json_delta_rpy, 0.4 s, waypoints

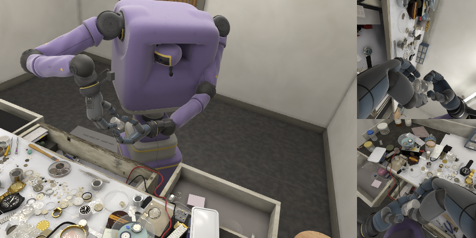R 436 -309 183, -13 68 -72, 69 -46 -56, 17, tips 17 21 105, 26 53 106, 7 53 106. L 430 -281 154, -17 -76 62, -48 62 63, 41, tips 17 -11 105, 26 -68 106, 7 -68 106. Camera 1175 -460 720, -73 39 -56, 38 91 14

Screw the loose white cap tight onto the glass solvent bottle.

{"right": {"position": {"x": 1.9, "y": -6.8, "z": 6.4}, "grip": 0.02, "thumb": {"thumb_x": 1.3, "thumb_y": 22.0, "thumb_z": -6.3}, "index": {"index_x": 0.0, "index_y": -14.8, "index_z": -7.1}, "middle": {"middle_x": 0.0, "middle_y": -9.3, "middle_z": -3.6}}, "left": {"position": {"x": 1.6, "y": 8.0, "z": -5.7}, "grip": 0.53, "thumb": {"thumb_x": -0.2, "thumb_y": 1.0, "thumb_z": 0.0}, "index": {"index_x": 0.0, "index_y": -2.0, "index_z": 0.0}, "middle": {"middle_x": 0.0, "middle_y": -2.0, "middle_z": 0.0}}}
